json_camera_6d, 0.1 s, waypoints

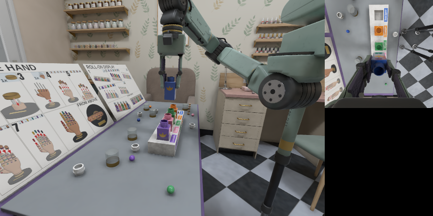R 29 -88 499, -2 96 28, 97 8 -21, 35. Base. Camera 263, 1 -96 -28
{"arm": {"position": [0.029, -0.088, 0.499], "rotation": [0.227, -0.270, 0.936, 0.974, 0.079, -0.214], "gripper": 0.035}, "base": [0.000, 0.000, 0.000]}

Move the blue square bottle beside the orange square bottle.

{"arm": {"position": [0.045, -0.099, 0.573], "rotation": [0.219, -0.270, 0.938, 0.976, 0.078, -0.205], "gripper": 0.000}, "base": [0.000, 0.000, 0.000]}
